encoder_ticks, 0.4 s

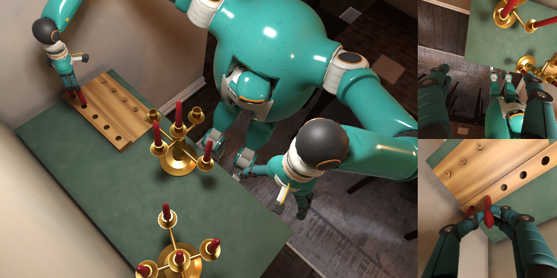R joints 107 102 -113 91 -73 69 134, 408 -548 180, -1 0 -100, 65 76 -1, 6, tips 0 -13 145, 12 12 146, -12 10 147. L joints 114 63 -61 84 -73 114 -37, 490 208 441, 0 0 -100, 0 -100 0, 126, tips 0 75 145, 12 -74 147, -12 -74 147. Torso joints 458. Base. Camera 746 138 1014, -44 -17 -88, -52 85 10
3265,3212,766,3085,1222,2834,3578,6,0,-13,145,12,12,146,-12,10,147,3344,2761,1355,3003,1217,3345,1621,126,0,75,145,12,-74,147,-12,-74,147,458,0,0,2048

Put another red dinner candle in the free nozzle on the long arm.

3329,3252,841,3245,1192,2936,3578,0,0,-3,141,12,5,143,-12,2,144,3344,2761,1355,3003,1217,3345,1621,126,0,75,145,12,-74,147,-12,-74,147,459,0,0,2048
